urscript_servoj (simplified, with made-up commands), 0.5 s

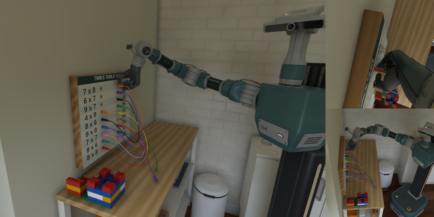R joints 105 59 -80 75 -105 96 -22, 645 -417 363, 76 21 -61, -40 -58 -70, 11, tips 18 29 106, 18 65 108, 6 43 74, -10 39 64, -21 39 58. Torso joints 590. Base. Camera 667 543 511, -24 -93 -26, -97 24 5
servoj([1.8263, 1.0358, -1.3891, 1.3158, -1.8349, 1.6699, -0.3904])
rq_move(226)
set_thumb([0.018, 0.029, 0.106])
set_index([0.018, 0.065, 0.108])
set_middle([0.006, 0.043, 0.074])
set_ring([-0.010, 0.039, 0.064])
set_little([-0.021, 0.039, 0.058])
set_torso([0.590])
set_base([0.000, 0.000, 0.0000])

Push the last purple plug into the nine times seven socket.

servoj([1.8762, 1.1106, -1.3845, 1.4605, -1.8423, 1.7560, -0.5127])
set_thumb([0.018, 0.028, 0.106])
set_index([0.017, 0.065, 0.108])
set_ring([-0.010, 0.040, 0.065])
set_little([-0.021, 0.039, 0.059])
set_base([0.000, 0.000, 0.0001])
